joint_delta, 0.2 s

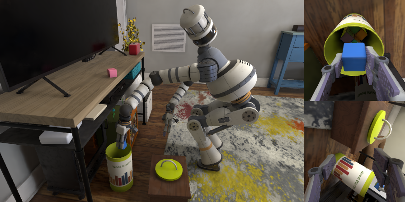R joints 76 18 85 64 -36 -28 -47, 336 91 242, -10 87 -48, -38 41 83, 70. L joints 119 -8 -67 78 109 -62 -81, 511 427 350, 18 -1 -98, 4 100 0, 39. Torso joints 145. Camera 40 1196 1046, 31 -85 -43, -94 -34 0

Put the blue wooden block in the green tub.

R499499501497501498498500 L489504495470480503548462
